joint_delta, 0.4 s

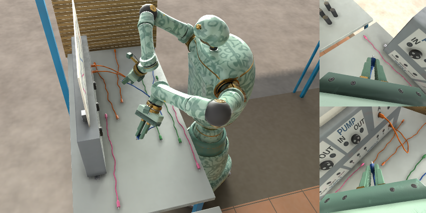R joints 134 10 -115 107 -128 107 -87, 506 -84 227, 52 -39 -76, -59 -81 1, 12. L joints 142 44 -129 125 -136 98 -98, 506 281 224, 52 37 -77, 58 -81 0, 12. Torso joints 295. Base. Camera 645 1012 1157, -20 -67 -71, -97 26 3

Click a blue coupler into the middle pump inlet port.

R499498500497500500499488 L499502499499499498499488 B507512500
